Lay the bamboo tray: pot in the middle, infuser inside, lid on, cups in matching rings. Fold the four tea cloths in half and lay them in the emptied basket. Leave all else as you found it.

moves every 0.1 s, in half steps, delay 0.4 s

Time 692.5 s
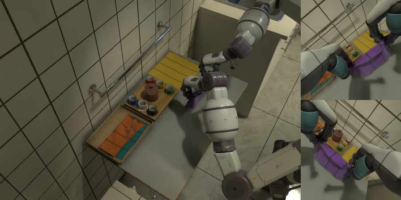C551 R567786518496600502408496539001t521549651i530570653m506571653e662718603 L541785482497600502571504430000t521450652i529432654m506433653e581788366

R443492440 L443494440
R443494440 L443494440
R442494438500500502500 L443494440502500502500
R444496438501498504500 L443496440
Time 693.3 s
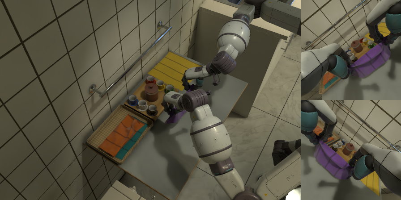C551 R542784491494600503408494539001t521549651i530570653m506571653e628719582 L516782456495600505571507429000t521450652i529432654m506433653e583779343

R444498438 L444500438
R444498438501498504500 L444498438
R444498440 L444496440502500502500
R444498440 L444498440
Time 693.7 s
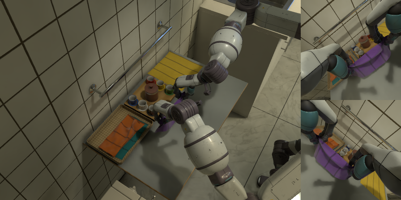C551 R530784478493600504408492538001t521549651i530570653m506571653e615720569 L504782442494600506570508429000t521450652i529432654m506433653e585775335

R444498440501500504500 L444498440500500502500
R443498440501498504500 L443498440501502504500
R441498442501498504500 L441498440
R434496453501498506500 L434498453503500504500
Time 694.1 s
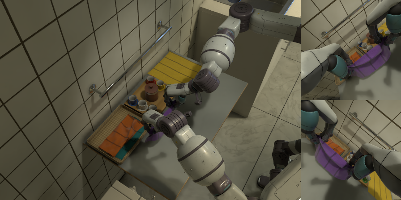C551 R518783464491600504408491537001t521549651i530570653m506571653e605720555 L492781429493600507570510429000t521450652i529432654m506433653e586772330

R427498472501498506500 L427498472505500503500
R425500497501498506500 L425500497505500503500
R430500517501500508500 L430500517503498506500
R441498525501500508500 L441500525
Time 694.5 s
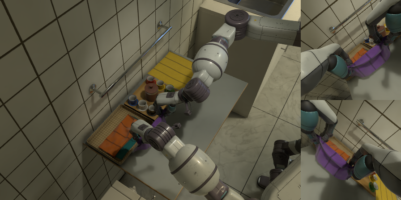C551 R505783451490599505408489537001t521549651i530570653m506571653e596720540 L480781416492599508569512429000t521450652i529432654m506433653e585768327

R453498523501498506500 L453498523501500504500
R466498517 L468498515503500504500
R479500511501500504500 L479500511
R489500508 L489500506
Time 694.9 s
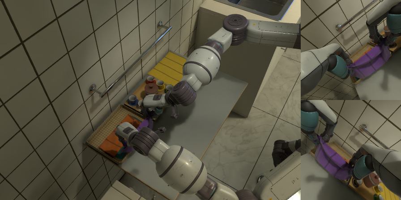C551 R490783451486599506408485536001t521549651i530570653m506571653e593720530 L464781416490599511569515429000t521450652i529432654m506433653e579767335

hold
L500500500500500502500
hold
hold
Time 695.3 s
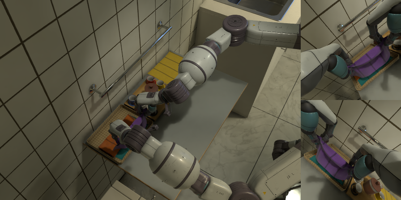C551 R483782454484599506408483535001t521549651i530570653m506571653e592720529 L457780419488599512569517429000t521450652i529432654m506433653e575766342

hold
hold
hold
hold
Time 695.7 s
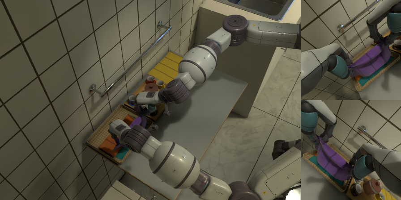C551 R483782454484598506408483535001t521549651i530570653m506571653e592720529 L457780419488598513569518429000t521450652i529432654m506433653e575767342

hold
R494500503500500502500 L495498505502500502500
R487498508503500506500 L487498508503500504500
R480496515503500510500 L480498513507500507500
R474496518504500512500 L472496518509500509500
R469496523506500513500 L469496521510500511500
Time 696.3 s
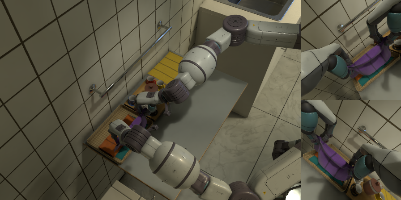C551 R483782454484598506408482535001t521549651i530570653m506571653e592720529 L457780419487598513569518429000t521450652i529432654m506433653e575767342

R467494523506500515500 L467496523512500510500
R467496523504498516500 L467500523512500510500
R467500525504498514500 L467500521510500511500
R467502525504500512500 L467502523508500511500
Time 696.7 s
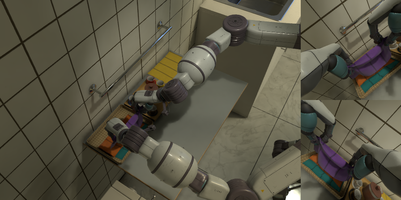C551 R478782458477597509410475535001t521549651i530570653m506571653e592720529 L452780422483597518567525431000t521450652i529432654m506433653e574768345

R467504523504500512500 L465504523507500509500
R467506523504500512500 L465506523507500507500
R465506525504500512500 L465506523507498507500
R467508523504500512500 L467508523507498509500
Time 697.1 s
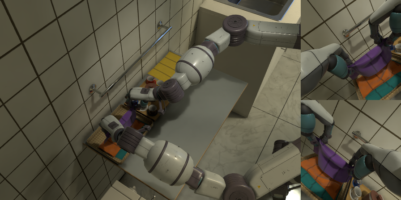C551 R470781463467594513412465533001t521549651i530570653m506571653e592720529 L444779427476594525565535433000t521450652i529432654m506433653e572769351

R469510523503500510500 L467510521507500509500
R469514523503500508500e496504486 L467514521507500507500
R467516523503500508500e493492481 L467514523505500505500
R469516521503500508500 L471516523505500505500
